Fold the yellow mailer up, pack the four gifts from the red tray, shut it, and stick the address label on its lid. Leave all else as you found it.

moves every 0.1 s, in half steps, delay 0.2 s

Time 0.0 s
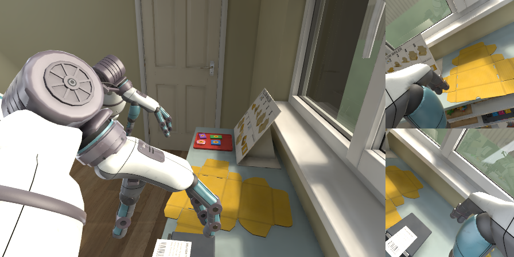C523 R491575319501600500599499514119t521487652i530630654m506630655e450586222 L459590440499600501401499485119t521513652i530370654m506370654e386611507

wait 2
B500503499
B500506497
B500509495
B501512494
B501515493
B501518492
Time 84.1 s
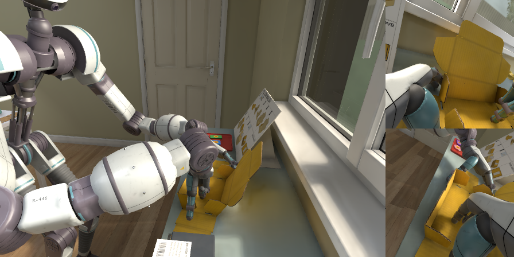C523 R506631397495598483532518593080t521486652i522619655m508554593e406590333 L521635443482557420403501523119t515520646i528359643m506355641e415627559

Ri503494501 Lt505486504i501510505m500505504
Lt505486503i501509504m499505503
Ri503495501 Lt505487503i501509504m499505503
Lt505487503i501509504m499506503
Ri503494502 Lt505489503i501507504
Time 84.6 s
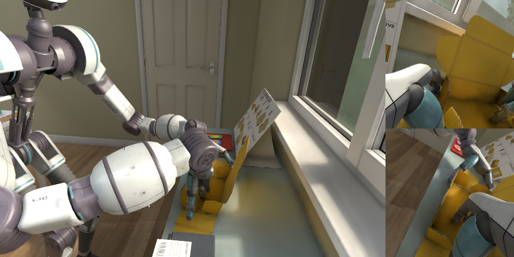C523 R506631397495598482532518593080t521486652i522619655m508554593e406590333 L521635443483557420403501522119t515513649i529367648m507362646e415627559

Lt505490503m499504503
Lt505494502i501503502m499502502
Ri503495501 Lt505498501i501501501m499500501
Ri503496501 Lt506501501i501500501m498499501
Ri504497501 Lt506502500i501499501m498498501
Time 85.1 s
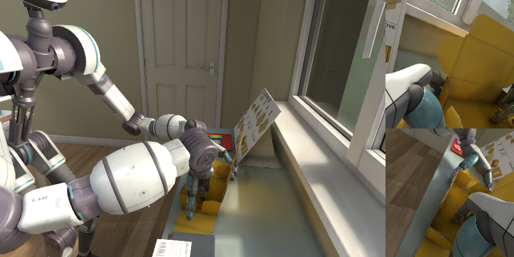C523 R506630397495598482532518593080t521486652i522619656m508554593e406590333 L521635443483557420402502522119t515512649i529367650m507365649e415627559

Lt505504499i501499500m498497500
Ri504498501 Lt504504499i501500500m498496500
Lt503504499i502500500m498496499
Ri504498500 Lt503503499i502500500
Ri504499500 Lt503502499
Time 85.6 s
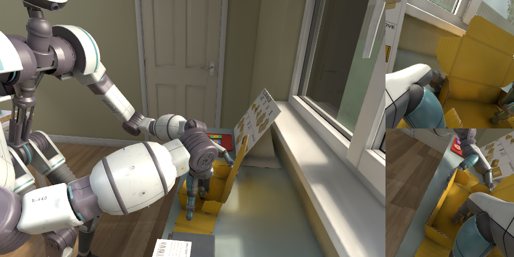C523 R506631396495598482532518593080t521486652i522620655m508554593e406590332 L521635442483557420402502522119t517518648i529362648m507363650e415628559

Lt503502499
Ri503497501 Lm498498500
Ri503496502 Li501501501
Ri503495502 Lt503501501
Ri504497501
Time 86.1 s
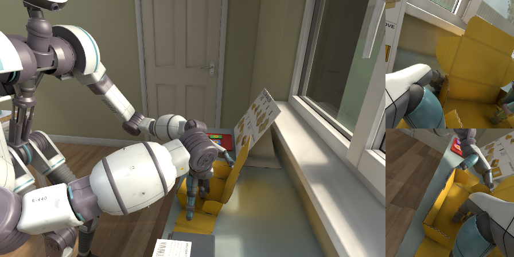C523 R506631396495598482532518593081t521486652i522620655m508554593e406590332 L521635442483557420402502522119t518522646i529360648m508361649e415628559

Li502502501
hold
Ri503498501
Ri503497501
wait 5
L502502494t502496501i502504501
Ri504496501 L502500491t502492502i502506502
L502496491t502493502
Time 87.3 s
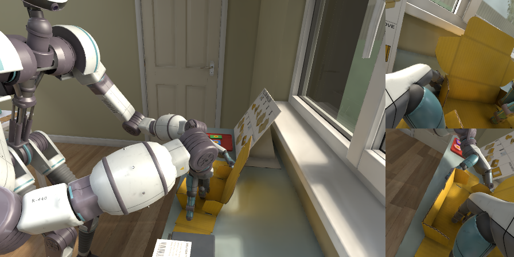C523 R506631396495598482532518593080t521486652i522620655m508554593e406590332 L521635442483557420402501522119t518525646i528359647m508361649e415627559

L499494492
Ri503495502 L499494492t502495502m499500500
Ri503494502 L499492492t502495502i503504502m500501500
Ri503495502 L500490490m500504501
Ri503496501 L500488490
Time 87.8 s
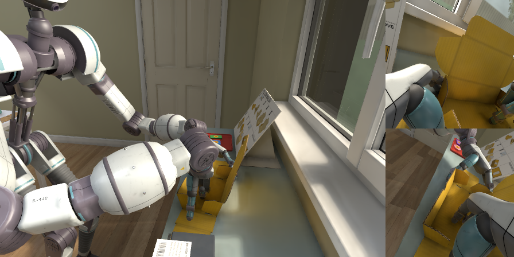C523 R506630397495598482532518593080t521486652i522619655m508554593e406590332 L520634442482557420402500522119t515519647i528361648m506360649e415628559

Ri503497501 L500488490t505496502i503504502
Ri503498500 L501488493t505494502i503505502m500502500
Ri503499500 Lt505494503i503506503
L501494493t505494503i503506503m500502501
Lt505494503i502506503m500502501
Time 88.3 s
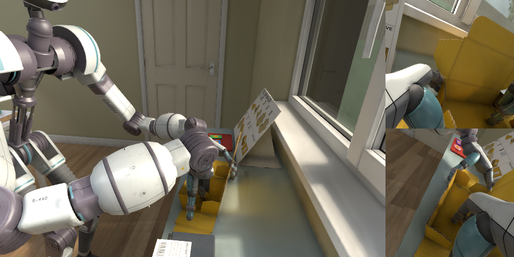C523 R506630397495598482532518593080t521486652i522619655m508554593e406590332 L520632442482557420402500522119t514515648i528363649m506364650e416627559

Ri503497501 Lt505492503i502507503m500503501
Lt505491503i502508503m500503501
Ri503496501 Lt504491503i502508503m500503501
Lt504490503i502509503m500503501
Ri503496502 Lt504489503i502509503m500503501
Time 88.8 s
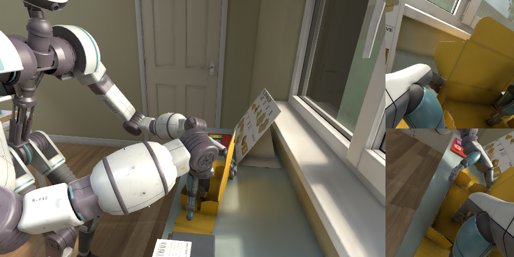C523 R506630397495598482532518593080t521486652i522619655m508554593e406590332 L520632442482557420402500522119t515511650i528366651m506368651e416627559

Ri503497501 Lt504488503i502509503m500503501
Ri503497501 Lt504487503i502509503
Lt504487503i502509503m500502501
Ri503498501 L502500491t504483504i502511504m500506502
Lt504479505i502515505m500510503
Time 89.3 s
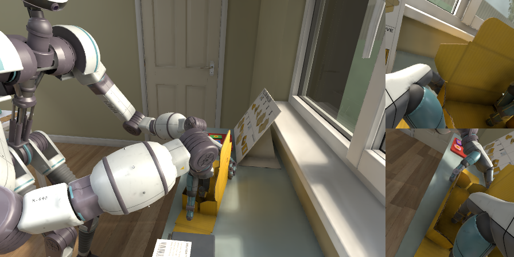C523 R506630397495598482532518593080t521486652i522619655m508554593e406590332 L520631442482557420402500522116t515507652i528371652m506372653e416627559

L502502491t504473503i502522504m500516502
L502502491t504471503
Lt503469502
Ri503499500 L501502493t503468503m500514501
hold
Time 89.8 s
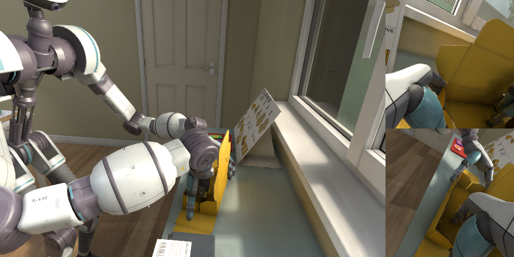C523 R506630396495598482532518593080t521486652i522619656m508554593e406590332 L520631442482557420402500522112t515507652i529375654m506375655e416627559

Ri503500500 Lt503466503i501520503m500516501
Ri503498501
Ri503497501
hold
Ri503498501
Ri503497501
hold
Ri503498501
Ri503497501
hold
Ri503498501
hold
Lt502467502i501518503m500517501
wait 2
Ri503499500
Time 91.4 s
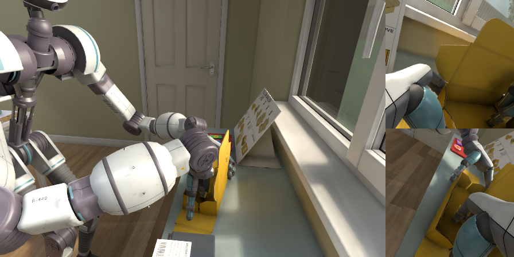C523 R506631396495598482532518593080t521486652i522619656m508554593e406590332 L520631442482557420402500522111t515507652i529376654m506376655e416627559

hold
Ri503500500
hold
Ri503498501
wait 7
Ri503498501
hold
Ri503497501
hold
Ri503498501
hold
Lt501468503
Ri503499500
hold
Ri503500500
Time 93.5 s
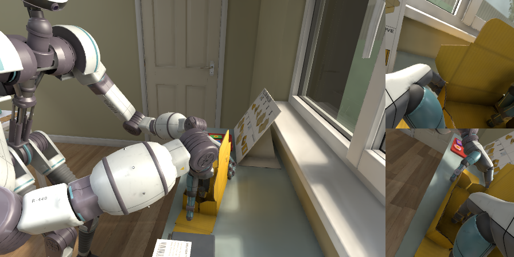C523 R506631396495598482532518593080t521486652i522619656m508554593e406590332 L520631442482557420402500521111t515507652i529376654m506376655e416627559

hold
Ri503498501
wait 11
Ri503498501
hold
Lt501469503i501519503
hold
hold
hold
R492508488i503499500
R489478478
R491450477495498503500
R494430482510500498500i499505499
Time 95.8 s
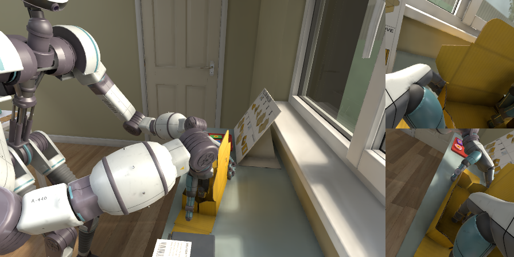C523 R505630395494598481531520593081t522486652i523621655m508554593e406590332 L520631442482557420402500522111t515508652i530377654m507376655e416627559

R494430482521500494500i497509498
R494442479524500493500t500506502i497498500e472490474 L500502503
R497474485521500494500t500510501i498491500 L502502517
R500508490514500496500t500512501i499487500 L506502534500498500500
R501526496511498496500t500512500i500489500 L507502545
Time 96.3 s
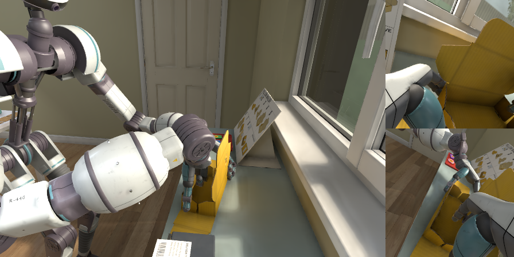C523 R504614391498600493532508595079t522489653i522622655m508554593e402586327 L520631442482557420403500522111t515508652i530377654m507376655e416627559

R501522493511498496500t500511500i500490500 L506502546500498500500t502469503
R497516485511500496500t500511500i500490495 L506502544500498500500
R492512475510500498500t500510499i501489489 L506502544
R491510470510498498500t500510494i500496494 L506500544500498500500
R490512471513498497500t501509490i500498496 L505502541
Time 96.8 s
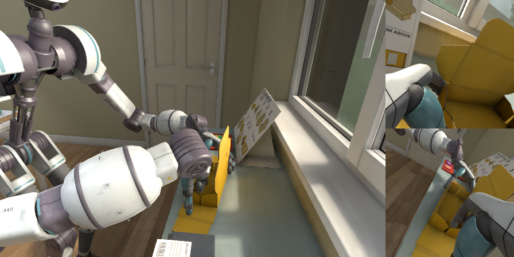C523 R504619388501600503531497595050t522507653i522602652m508554593e397589325 L522631453483557420402500521111t515508652i530377654m507377655e414625566

R493514476513500497500t501506500i501495498m500500499 L504502527
R494516485511500496500t499496505i500499498m500500499
R496520489511500496500t499497502i500500498m500500501
R496524492510498498500t500502491i500502499m500500501
R498526493510498498500t500509494i500496499m500500499
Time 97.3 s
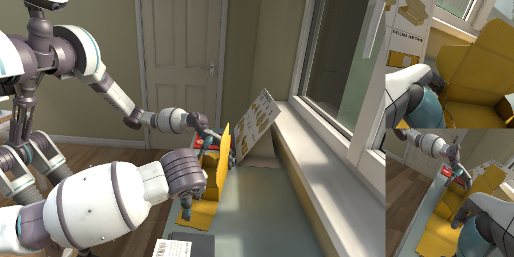C523 R502621383504599512530487595040t522515652i523596645m508554592e391592323 L523631459484557420402500520111t515508652i530377654m507377655e412623571

R500526497510500498500t500501496i500501499m500500499
R498518499507500498500t500500497i500501500
Rm500500501
R500500500
hold
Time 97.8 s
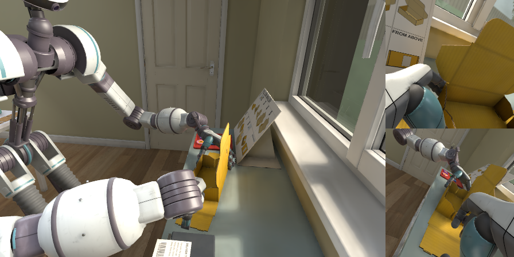C523 R502627382506598520529479594036t522519643i523597643m509554592e387596325 L523631459484557420402500520111t515508652i530377654m507377655e412623571

hold
hold
hold
R499498502 L497500500
R495496503 L494498501
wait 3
R497526503500502500500
